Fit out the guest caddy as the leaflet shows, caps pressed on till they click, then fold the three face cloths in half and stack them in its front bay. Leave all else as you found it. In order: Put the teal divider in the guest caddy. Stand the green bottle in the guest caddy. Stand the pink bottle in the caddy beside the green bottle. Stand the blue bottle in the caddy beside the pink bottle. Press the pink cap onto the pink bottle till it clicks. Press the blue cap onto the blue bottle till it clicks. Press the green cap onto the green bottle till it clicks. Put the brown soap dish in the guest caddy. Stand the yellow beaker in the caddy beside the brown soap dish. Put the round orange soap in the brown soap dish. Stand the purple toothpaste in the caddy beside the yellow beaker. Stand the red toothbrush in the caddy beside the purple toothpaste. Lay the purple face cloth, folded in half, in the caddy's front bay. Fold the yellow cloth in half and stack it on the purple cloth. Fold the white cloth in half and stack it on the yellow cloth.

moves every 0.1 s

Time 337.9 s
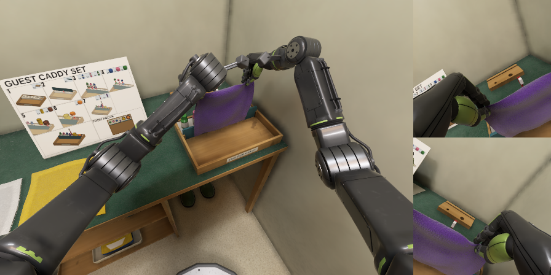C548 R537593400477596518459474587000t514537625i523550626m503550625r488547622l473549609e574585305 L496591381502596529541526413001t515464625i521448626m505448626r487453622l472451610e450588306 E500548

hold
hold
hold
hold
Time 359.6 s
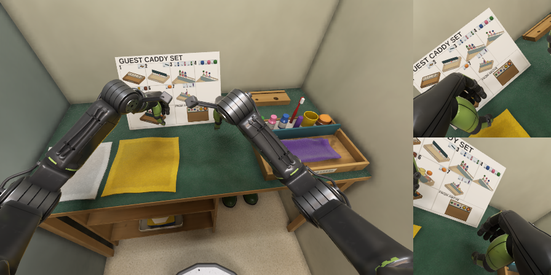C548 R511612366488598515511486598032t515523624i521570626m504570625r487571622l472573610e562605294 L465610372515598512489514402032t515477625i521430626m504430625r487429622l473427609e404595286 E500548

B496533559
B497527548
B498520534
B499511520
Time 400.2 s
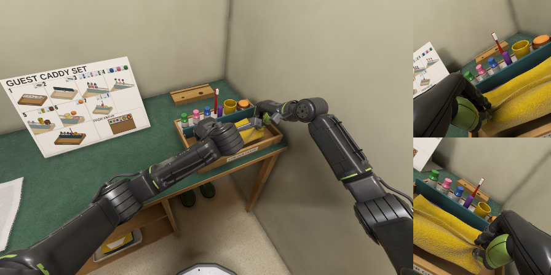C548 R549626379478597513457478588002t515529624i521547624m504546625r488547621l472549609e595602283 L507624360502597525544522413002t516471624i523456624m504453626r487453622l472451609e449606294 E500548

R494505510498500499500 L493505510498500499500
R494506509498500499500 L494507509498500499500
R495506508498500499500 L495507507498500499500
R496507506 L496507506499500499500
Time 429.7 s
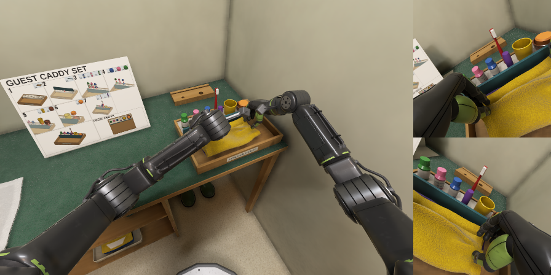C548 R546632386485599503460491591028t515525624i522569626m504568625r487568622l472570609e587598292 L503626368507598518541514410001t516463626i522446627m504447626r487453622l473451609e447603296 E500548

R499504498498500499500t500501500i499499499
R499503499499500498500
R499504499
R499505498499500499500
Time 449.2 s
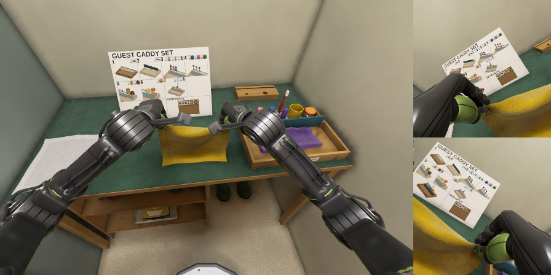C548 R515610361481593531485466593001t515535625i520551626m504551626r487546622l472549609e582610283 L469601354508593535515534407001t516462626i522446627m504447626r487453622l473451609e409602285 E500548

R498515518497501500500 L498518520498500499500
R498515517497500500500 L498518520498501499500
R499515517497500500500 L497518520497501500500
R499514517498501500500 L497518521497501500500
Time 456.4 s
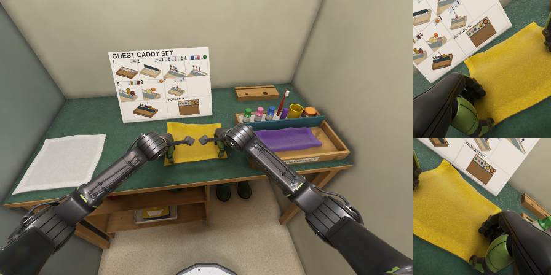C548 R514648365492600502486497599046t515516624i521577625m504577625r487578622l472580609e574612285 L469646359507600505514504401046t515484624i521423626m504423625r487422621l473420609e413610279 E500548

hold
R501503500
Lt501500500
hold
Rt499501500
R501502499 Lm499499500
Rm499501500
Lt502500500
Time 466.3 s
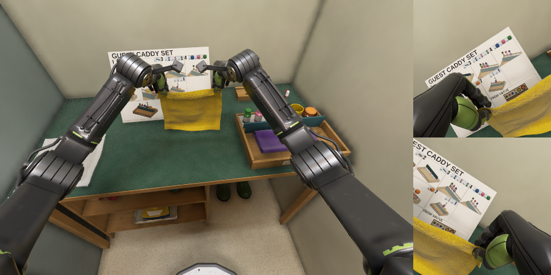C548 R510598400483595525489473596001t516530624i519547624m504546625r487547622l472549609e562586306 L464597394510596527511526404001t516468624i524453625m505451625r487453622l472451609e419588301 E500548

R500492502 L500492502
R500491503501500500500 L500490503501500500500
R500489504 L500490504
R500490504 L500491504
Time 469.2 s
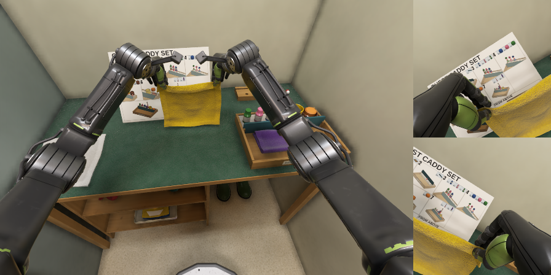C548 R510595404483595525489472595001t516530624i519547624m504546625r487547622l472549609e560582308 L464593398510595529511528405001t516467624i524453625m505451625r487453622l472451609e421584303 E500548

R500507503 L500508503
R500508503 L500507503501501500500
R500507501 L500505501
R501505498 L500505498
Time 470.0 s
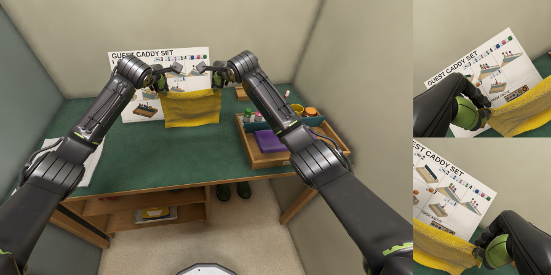C548 R510600400483595526489472595001t516530624i519547624m504546625r487547622l472549609e563587306 L464598395510595529511528405001t516467624i524453625m505451625r487453622l472451609e419589300 E500548

R503501481 L503501481e492504494
R503501481 L502501481
R503501481 L503500481
R502501481 L503501481
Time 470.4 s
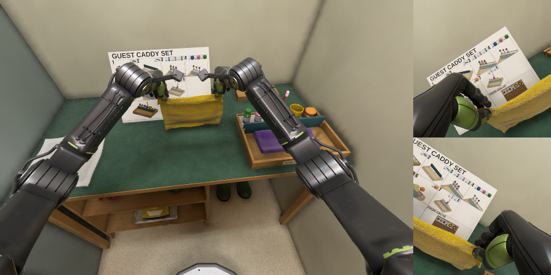C548 R511601393483595526489472595001t516530624i519547624m504546625r487547622l472549609e567592303 L465599387510595529511528405001t516467624i524453625m505451625r487453622l472451609e416591297 E500548

R503503482 L503502482
R503505483 L502506482499500500500
R503511482499500500500 L502511482
R503517480498499500500 L502517481498500500500
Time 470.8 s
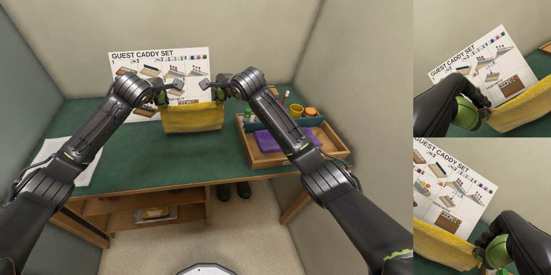C548 R512604386483595526489472595001t516530624i519547624m504546625r487547622l472549609e570597299 L466602380511595529511528405001t516467624i524453625m505451625r487453622l472451609e413595293 E500548

R502520480 L503520480
R503520480498500500500 L503520480499500500500
R503520479 L503520479498500500500
R502520479498500500500 L503520479
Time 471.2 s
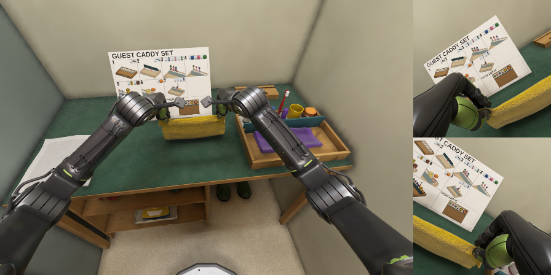C548 R513613377483596523489475596001t516530624i519547624m504546625r487547622l472549609e574603293 L467611371511596527511525404001t516467624i524453625m505451625r487453622l472451609e411600287 E500548

R503520479 L503521479498500500500
R503520480499500499500e510511487 L503521480
R503521480498500499500 L503520480498500500500e494508487
R503521480498500500500 L503520479e494507486
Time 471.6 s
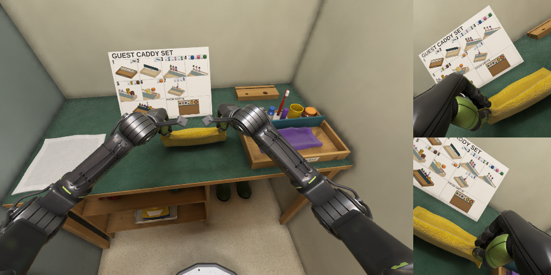C548 R514622368484596521488477597001t516530624i519547624m504546625r487547622l472549609e578609287 L468620363511596524511523403001t516468624i524453625m505451625r487453622l472451609e409605281 E500548

R502520479498500500500 L503520479499500500500e495508485
R503520479498500500500 L502521479498500500500
R503520480 L502520480
R503520480498500500500 L503520480499500500500
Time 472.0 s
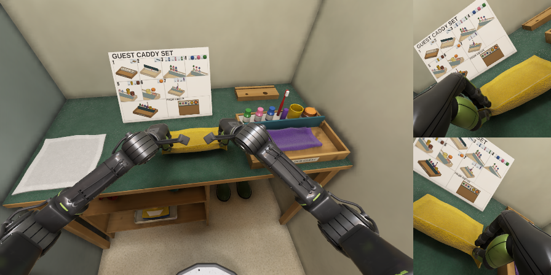C548 R515631360484597519488479597001t516530624i519547624m504546625r487547622l472549609e581614280 L469629354511597522511521403001t516468624i524453625m505451625r487453622l472451609e407609275 E500548

R503520480 L503521479498500500500
R503520480 L502520480
R502518482499500500500 L502517482499500500500
R502514485498500499500 L502514485
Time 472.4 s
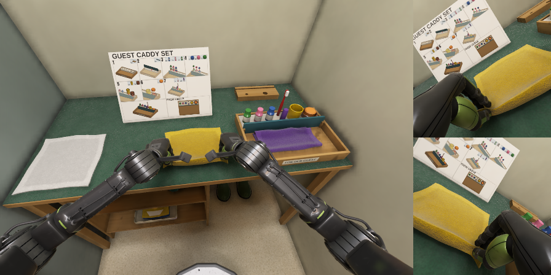C548 R516640352484597517489481598001t516530624i519547624m504546625r487547622l472549609e583617272 L470638346511597520511519402001t516468624i524453625m505451625r487453622l472451609e406612268 E500548

R501509490 L502510490499500500500
R501505494 L501506494
R501502497 L500502497
R501500498
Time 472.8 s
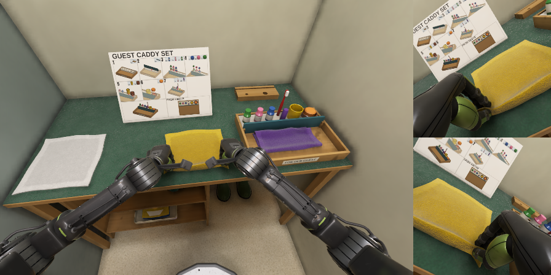C548 R516643349485598516488482598001t516530624i519547624m504546625r487547622l472549609e584618270 L470641343512597519511518402001t516468624i524453625m505451625r487453622l472451609e405613266 E500548

hold
R500499499
hold
Rt501515496i501495498m500500499r500504500l499504500 Lt501486496i497506498m499501499r500496500l499496500
Rt500507499i502507501m500510501r500507500l499508500 Lt500495499i498493501m499492500r500489501l499491500
Rt499501500i502515501m500515500r499518502l499515501 Lt499501500i499485501m499489500r500486500l500485500
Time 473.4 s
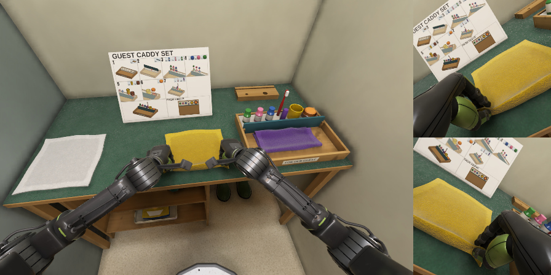C548 R516643349485598516488483598003t516531624i520548625m504549625r487550622l472552609e584618270 L470641343512597519511518402003t515468624i522452625m504448625r487449622l472448609e405613266 E500548

Rt499500500i501517501m500514500r500514501l500511500 Lt500502500i499488500m500488500r501490500l500489500
Ri500515499m500510500r500509499 Lt500504500i499485498m500491500r500493499
Ri500506499m500504500l501504499 Lt500502500i499493499m500496500r500496500l501496500
Ri500501500 Li500497500
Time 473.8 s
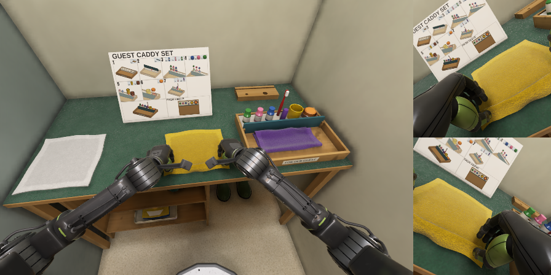C548 R516643349485598516488483598018t515531624i521565625m504564625r487564622l472564609e584618270 L470641343512597519511518402019t515470624i521436625m504436625r487437621l472436609e405613266 E500548

Li500501501
Ri500499500 Ll500499500
hold
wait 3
R500495500t500488500i500512500m500512500r500510500l500512500 L501495499t500513501i500488500m500488501r500487500l500489500
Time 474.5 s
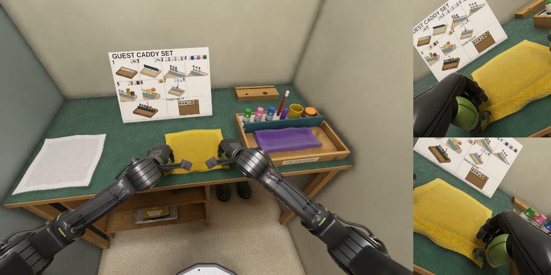C548 R516643349485598516488483598018t515530624i521563625m504564625r487564621l473566609e584618270 L470641343512597519511518402018t515470624i521436626m504436625r487436622l473434609e405613266 E500548

R500491500499500500500t500486500i500514500m500513500r501510500 L501491500499500499500t500514501i500486500m500486501l500488500
R500486501498500500500m500512500r500511500l500512500 L500485501498500499500t500512500m500488500r500490500l500488500
R500483502498500500500m500505500r500507500 L500482503497500500500r500495500
R499484507497500500500 L499484507497500500500r500498500
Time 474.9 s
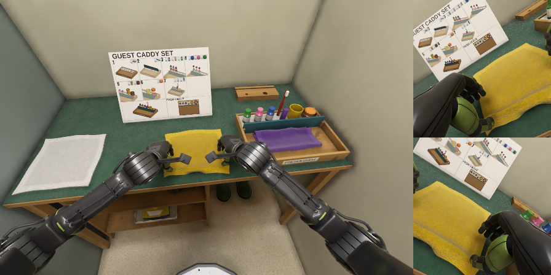C548 R516638350484598513488485598045t515517624i521577625m504577625r487576621l472579609e583617273 L470636344512598517511515402045t515483624i521423626m504423625r487423622l472421610e406612269 E500548

R498489511497500499500 L499489512497500500500
R498494517497500498500 L498495518496500501500e505492518
R497499521497500497500 L498499521496500502500e507492520
R497502522497500497500 L498502521496499502500
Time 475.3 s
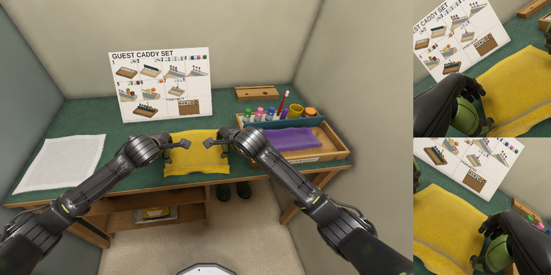C548 R515635357487599509488490599046t515516624i521577625m504577625r487578621l472580609e579614280 L469634351511599511511510401046t515483624i521423626m504422625r487422622l472420610e408609276 E500548

R497504519497500498500 L498504519496499502500
R499507513498500498500 L499507513497500501500
R500510507498500498500 L499510507498500501500
R500513504 L500512504
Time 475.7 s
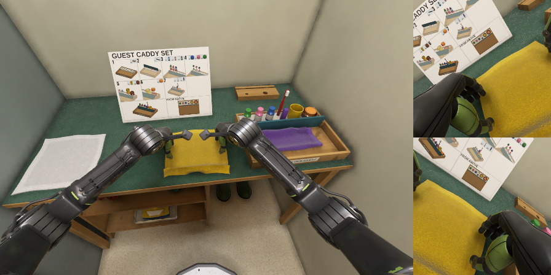C548 R515639363490599504488495599046t515516624i521577625m504577625r487578621l472580609e575612284 L469637357508599506512505401046t515483624i521423626m504422625r487422622l472420610e411608279 E500548

R500513503499500499500 L500512503499499501500
R500511502499500499500 L500512502
R500507501499500499500 L500508501499500500500
R500504500 L500504500499500500500
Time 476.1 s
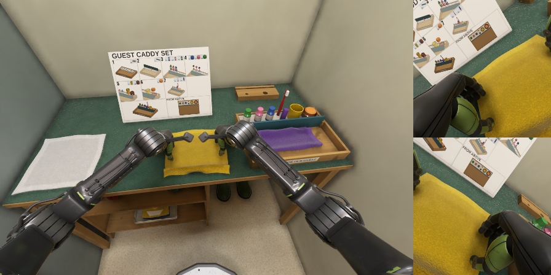C548 R515644364492600502488497599046t515516624i521577625m504577625r487578621l472580609e574612285 L469642358508600504512503401046t515483624i521423626m504422625r487422622l472420610e413609279 E500548

hold
hold
hold
R501501500 L501501499
R502505500 L501504500
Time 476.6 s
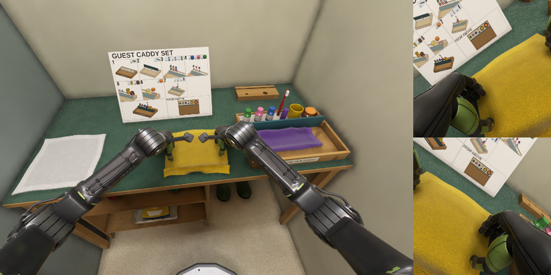C548 R515645364492600502487497599046t515516624i521577625m504577625r487578621l472580609e574612285 L469643359508600504513503401046t515483624i521423626m504422625r487422622l472420610e413609279 E500548

R502508500 L502507501
R502508500 L502508501501500501500
R502507500 L502507500
R501505500 L501505500
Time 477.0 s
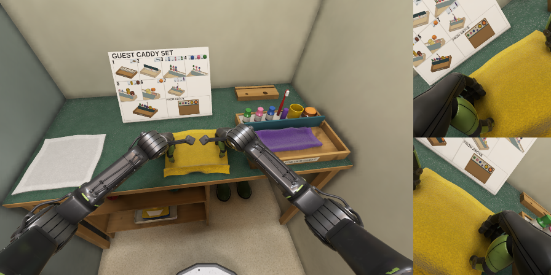C548 R515648364492600502487497599046t515516624i521577625m504577625r487578621l472580609e574613284 L469646359507600504512504401046t515483624i521423626m504423625r487422622l472420610e414610279 E500548

hold
hold
hold
R501503499
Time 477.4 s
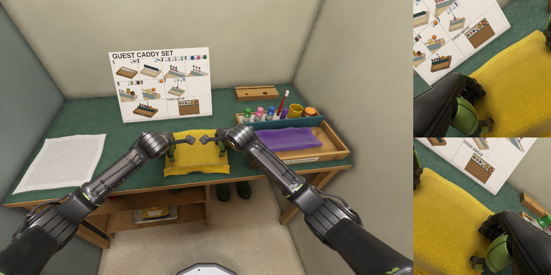C548 R515648365492600502487497599047t515515624i521577625m504577625r487578621l472580609e573613285 L469646360507600505513504401046t514484624i521423626m504423625r487422622l472420610e414610280 E500548

Lt501500501
Rt500502500 Lm501499501
Lt502499501
hold
Rm501501500 Lt502499500
Lm500499500
Lt502499500
Rt500505500i500496500m500495500r500495500l500495500 Lt501494500i500505500m500505500r500506500l500503500
L501502499
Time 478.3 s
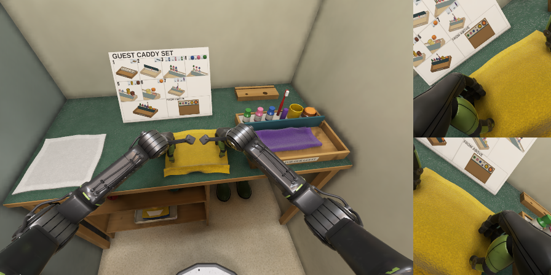C548 R515648365492600502487497599046t515516624i521577625m505577625r487577621l472579609e573613285 L469646360507600504512504401046t514484625i521423626m504423625r487423622l472421610e414610280 E500548

Ri500496500r500495500 Li500506500m500505500r500506500l500503500
Rt500505500i500496500m499495500r500495500l500495500 Lt501494500i500506500m500506500r500506500l500503500
Ri500496500m499495500r500495500l500495500 L500502499t501497500i500506500m500506500r500506500l500504500
Rt500501500i500496500m500495500r500495500l500495500 Lt501498500i500506500m500506500r500506500
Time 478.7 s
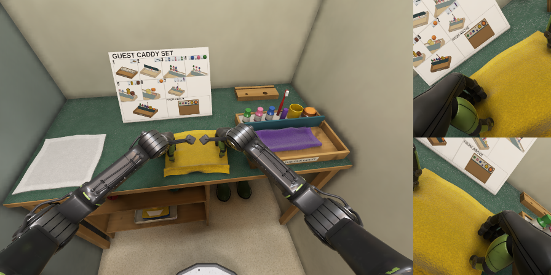C548 R515648365492600502487497599040t515516624i521571625m504571625r487570621l473572609e573613285 L469646360507600504512503401037t514483625i521431626m504430626r487432622l472425610e414610280 E500548

R501502500i500496500m500495500r500495500l500495500 L500502499500500500500i500506500m500506500r500506500l500504500
Ri500496500m500495500r500495500l500495500 Li500506500m500506500r500506500l500504500
R501503499i500496500m500495500r500495500l500495500 Li500506500m500506500r500506500l500504500
Ri500496500m500494500r500495500l500495500 Li500507499m500506499r500506500l500505500
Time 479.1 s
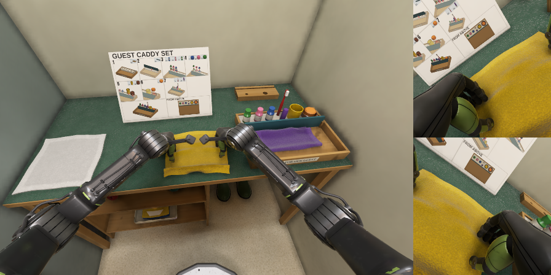C548 R515648365492600502487497599036t515515624i521566625m504566626r487564621l473566609e573613285 L469646360507600504512503401032t513483625i521438626m504436626r487439622l472430610e414610280 E500548

Ri500496500m500494500r500495500l500495500 Li500507499m500506499r500506500l500505500
Ri500496500m500494499r500495500l500495500 Li500507499m500506499r500506499l500506500
Ri500496500m500494499r500495500l500495500 Li500505500m500505500r500506499l500506500
Ri500496500m500494500r500495500l500495500 Li500505500m500505500r500506500l500506500
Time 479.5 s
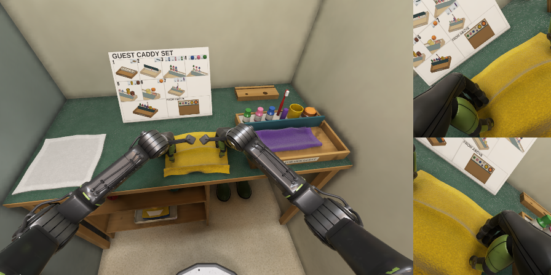C548 R515648365492600502487497599031t515515624i521562625m504560625r487559622l473561609e573613285 L469646360507600504512504401026t513483625i521443625m504442625r487445622l472436610e414610280 E500548

Ri500496500m500495500r500495500l500495500 L500503498i500505500m500505500r500505500l500506500
Ri500496500m500495500r500495500l500495500 Li500507499m500505500r500505500l500506500
Ri500495500m500494499r500495500l500494500 Li500507499m500505500l501506500
Ri500495500m500494500r500495500l500494500 L499503498i500507498m500505500l501506500
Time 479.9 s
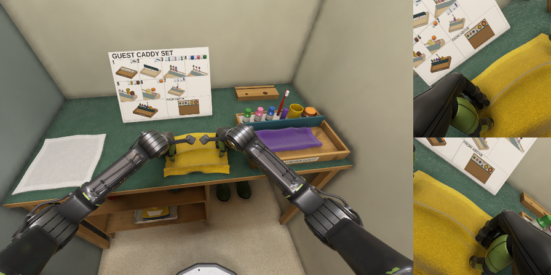C548 R515648365492600502487497599025t515515624i521556625m504554626r487552622l472554609e573613284 L469646360507600505512504401019t514483625i521449626m504448625r487452622l472444610e414610280 E500548

Ri500495500m500494500r500495500l500495500 Lm500505500l500506499
Ri500495500m500494500 Lt501489499i499503499m500501499l500505499
Ri500495500 Lt502480497i499504499m500502499
Ri500495499 Lt503473494i499507497m500504498
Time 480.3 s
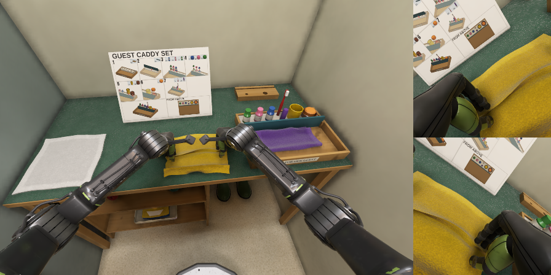C548 R515648365492600502487497599019t515515624i521551626m504548626r487547622l472549610e573613285 L469646360507600504512503401008t514476625i521455624m504451625r487453622l472451609e414610280 E500548

Rt500513499m501497499 Lt503475493i499508496m500506498
R501503498t501522497i499494498m501496498 Lt502479494i499509496
Rt501529494i499491496m501494497 Lt502479494m500505498
Rt502525494i499490496 Lt502478494m501505498
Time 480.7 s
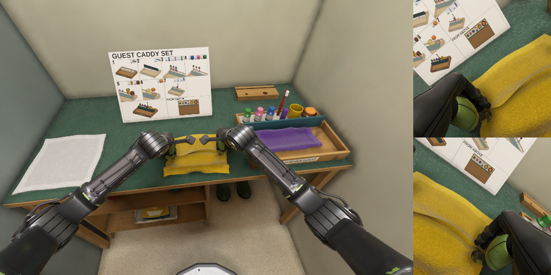C548 R515648365492600502487497599004t516526624i521546624m504547625r487547622l472549609e573613284 L469646360507600505512504401002t515471624i523455624m504453624r487453622l472451609e414610280 E500548

Rt501522494i499491496 Lt502478493i497508496m501506498
L500503498
Rt501521494
Lt501478493
Rt501521494
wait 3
R501503499t501521494
hold
hold
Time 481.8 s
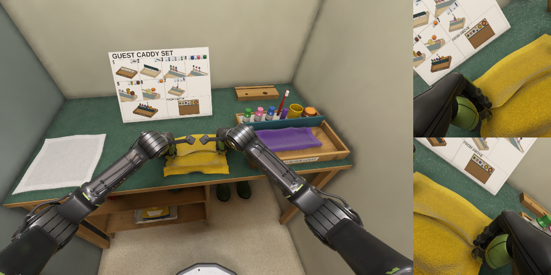C548 R515647365492600502487497599002t516528624i523545624m504547626r487547622l472549609e573613285 L469646360507600505512504401001t516470624i525455624m505454625r487453622l472451609e414610280 E500548

hold
L501502498
hold
R501502499t501522493
L500503498
R501503500
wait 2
Li495508496
R501502499
R501500499 L500500498
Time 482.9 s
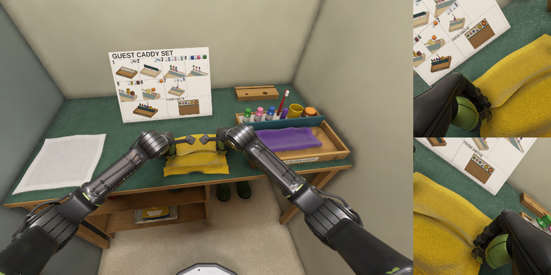C548 R515647365492600502487497599002t517529624i523545624m504546625r487547622l472549609e573613285 L469646360507600505512504401001t515470624i522454624m505454625r487453622l472451609e414610280 E500548

R502497499501501501500 L500497498500500500500i497510496
R502493499 L499492498501501499500
R501489498502500501500 L499488498502501499500
R501486498502500502500 L500486498502500499500
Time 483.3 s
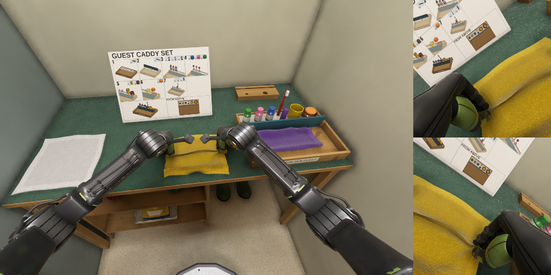C548 R515645364491599504488495599001t516530624i523546624m504545625r487547622l472549609e574613283 L469643359508600506511505401001t514470624i517453624m505454625r487453622l472451609e413610279 E500548

R501486498 L501485499502500499500
R500485499502500501500 L500484499502500499500
R500483499503500501500 L500483499502500499500
R501479499503500501500 L500479499503500499500
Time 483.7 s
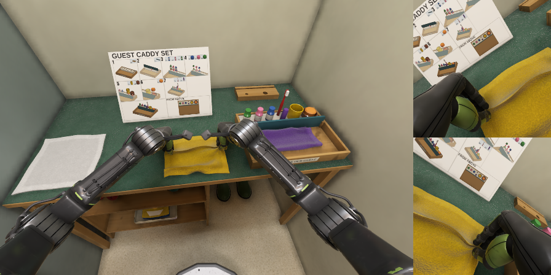C548 R515639364489599507488492599000t516530624i523546624m504545625r487547622l472549609e575612284 L469637359510599509512507401001t514470624i517453624m505454625r487453622l472451609e412609279 E500548

R501475499503500501500 L500475500504501500500
R501474500503500501500 L500474500504500500500
R500474500503500501500 L501474499503500500500
R500474499503500501500 L501474499503500500500
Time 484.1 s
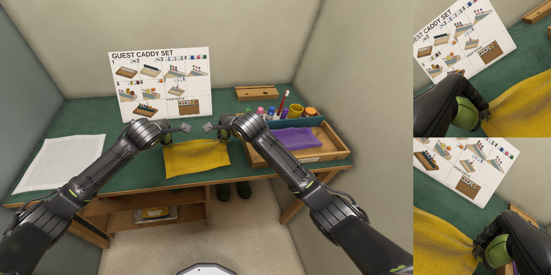C548 R515628365487599511489487599000t516530624i523546624m504545625r487547622l472549609e576610286 L469627360510599514511513401001t514470624i517453624m505454625r487453622l472451609e411607281 E500548

R501474499504500501500 L501473499503500500500e497491508
R501473499504500501500 L501473499504500500500
R500473499503500501500 L501474499504501500500
R500474499503500501500 L500475499503500499500
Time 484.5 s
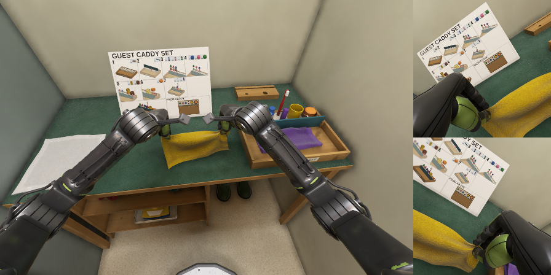C548 R515617365486598516489482598000t516531624i523546624m504545625r487547622l472549609e576608288 L469616360510598519511518402001t514469624i517453624m505454625r487453622l472451609e410604284 E500548

R500474500504499501500 L500474500503500499500
R501476499503499501500e503492507 L500475500503500500500
R501479499503500501500e503492506 L501478499503500500500
R501485499 L501484499503500500500
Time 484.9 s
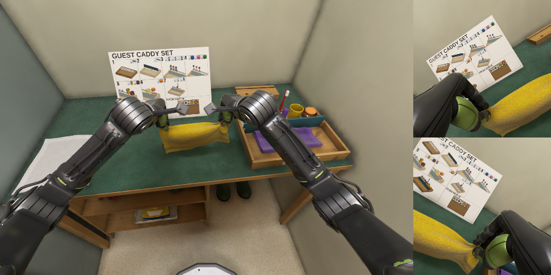C548 R516608366484596521489477597000t516531624i523546624m504545625r487547622l472549609e577605291 L469606360511597523511522403001t514469624i517453624m505454625r487453622l472451609e410601287 E500548

R500490499501500501500 L501490499
L500495499
hold
hold
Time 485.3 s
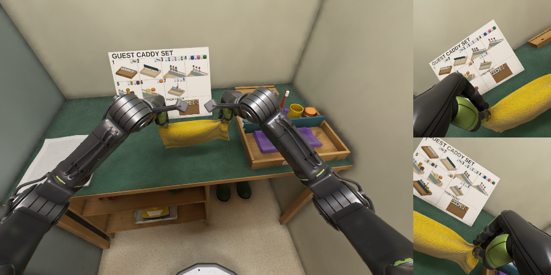C548 R515605366483596522489476596000t516531624i523546624m504545625r487547622l472549609e577604291 L469604360511596525511524403001t514469624i517453624m505454625r487453622l472451609e410600287 E500548

hold
hold
hold
hold
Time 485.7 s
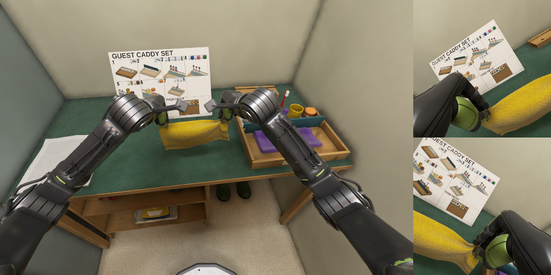C548 R515605366483596522489476596000t516531624i523546624m504545625r487547622l472549609e577604291 L469604360511596525511524403001t514469624i517453624m505454625r487453622l472451609e410600287 E500548

hold
hold
hold
hold
